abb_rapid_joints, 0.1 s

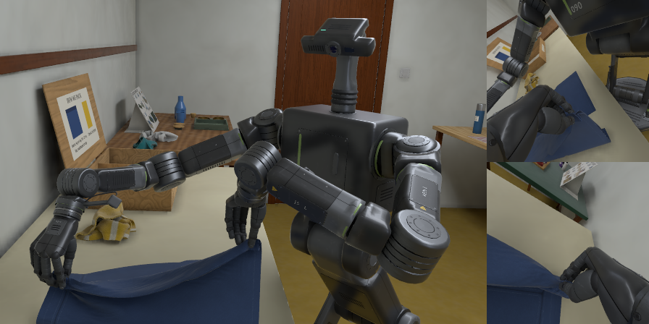R joints 63 32 -48 61 66 -63 -16, 649 -236 917, 0 0 -100, 84 54 0, 0, tips 17 33 124, 21 48 125, 5 47 125, -13 47 122, -28 49 110. L joints 74 30 -65 107 109 -86 -49, 338 31 1028, 0 1 -100, 57 82 0, 0, tips 14 -42 124, 22 -55 126, 1 -53 126, -13 -47 122, -27 -49 110. Torso joints 324. Base. Camera 1047 726 1447, -68 -70 -24, -73 69 5
T_ROB_R: MoveAbsJ [62.7,31.6,-48.2,61.1,66.2,-62.8,-16.3], vmax, fine, tool0;
T_ROB_R: g_MoveTo 0.0;
T_ROB_R: Set_thumb [16.6,33.4,123.9];
T_ROB_R: Set_index [21.4,48.2,125.0];
T_ROB_R: Set_middle [4.8,46.6,125.2];
T_ROB_R: Set_ring [-12.8,46.7,121.6];
T_ROB_R: Set_little [-28.1,48.8,109.5];
T_ROB_L: MoveAbsJ [74.3,30.4,-65.0,107.2,108.6,-85.7,-48.6], vmax, fine, tool0;
T_ROB_L: g_MoveTo 0.0;
T_ROB_L: Set_thumb [14.5,-41.7,124.3];
T_ROB_L: Set_index [21.6,-55.0,125.7];
T_ROB_L: Set_middle [0.8,-53.4,125.9];
T_ROB_L: Set_ring [-12.9,-47.4,121.7];
T_ROB_L: Set_little [-27.3,-49.2,109.6];
Set_torso [323.6];
Set_base [0.0,0.0,0.0];

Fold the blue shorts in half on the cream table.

T_ROB_R: MoveAbsJ [63.0,31.1,-48.4,60.3,66.1,-62.7,-16.7], vmax, fine, tool0;
T_ROB_R: Set_thumb [21.4,74.8,101.8];
T_ROB_R: Set_index [18.1,24.7,111.7];
T_ROB_R: Set_middle [5.0,35.4,118.5];
T_ROB_R: Set_ring [-12.8,46.6,121.6];
T_ROB_R: Set_little [-28.0,48.8,109.5];
T_ROB_L: MoveAbsJ [74.2,30.5,-65.0,106.7,108.8,-85.9,-49.1], vmax, fine, tool0;
T_ROB_L: Set_thumb [21.2,-82.8,98.9];
T_ROB_L: Set_index [19.0,-30.9,113.6];
T_ROB_L: Set_middle [5.3,-39.0,118.2];
T_ROB_L: Set_ring [-12.6,-47.7,121.9];
Set_base [-35.7,-41.7,0.0];
